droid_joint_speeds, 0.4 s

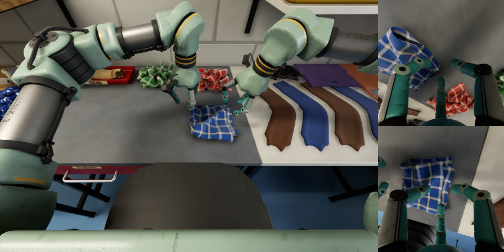R joints 106 47 -95 115 -108 91 -24, 475 -163 861, 16 23 -96, -39 -88 -27, 49, tips 0 -33 147, 28 16 146, -28 16 147. L joints 98 13 -85 91 -125 119 120, 498 8 853, 4 0 -100, 14 99 1, 46, tips 0 31 146, 26 -15 146, -27 -16 146. Torso joints 178. Base. Head 0 52. Camera 101 -1 1207, 62 0 -79, 0 -100 0

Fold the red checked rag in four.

[0.00, 0.00, 0.00, 0.00, 0.00, 0.00, 0.00, 0.65, 0.000, 0.000, 0.000, 0.000, 0.000, 0.000, 0.000, 0.000, 0.000, 0.10, 0.12, -0.08, 0.00, 0.01, -0.17, -0.58, 0.69, 0.000, 0.000, 0.003, 0.002, -0.002, 0.000, -0.001, 0.001, 0.000, 0.000, 0.000, 0.000, 0.000, 0.00, 0.00]
